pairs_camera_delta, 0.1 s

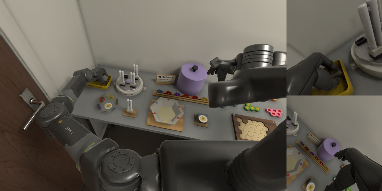R 294 -56 651, -2 63 77, 0 -78 63, 96, tips 15 -12 123, 21 106 124, 4 106 125, -13 107 122, -28 104 102. L -242 -94 992, 10 47 88, -19 88 -44, 9, tips 15 -32 125, 25 -56 127, 6 -56 125, -10 -42 58, -21 -41 52. Base. Camera 741, 3 -63 -78

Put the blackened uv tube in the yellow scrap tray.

R: position x=+0 y=+0 z=+0 rotation rx=+0.0 ry=-0.1 rz=+0.1 | L: position x=+0 y=+1 z=+1 rotation rx=-0.1 ry=+0.1 rz=+0.0 grip=+2 thumb thumb_x=+0 thumb_y=+1 thumb_z=+0 index index_x=+0 index_y=-1 index_z=+0 middle middle_x=+0 middle_y=-1 middle_z=+0 ring ring_x=+0 ring_y=+0 ring_z=+0 little little_x=+0 little_y=+0 little_z=+0 | base forward=+0 left=+0 turn_left=+0.0
